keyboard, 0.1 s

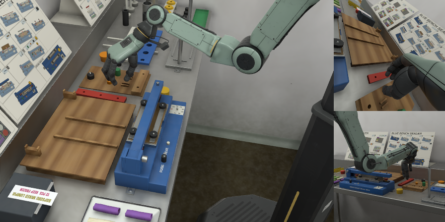R -136 781 1096, -13 99 2, -88 -11 -46, 30, tips 19 32 149, 31 81 150, 8 81 149, -14 48 80. Base. Camera 855, 3 65 76, 100 -4 0

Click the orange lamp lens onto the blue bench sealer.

> a4 f4 w11 k1 e2 l2
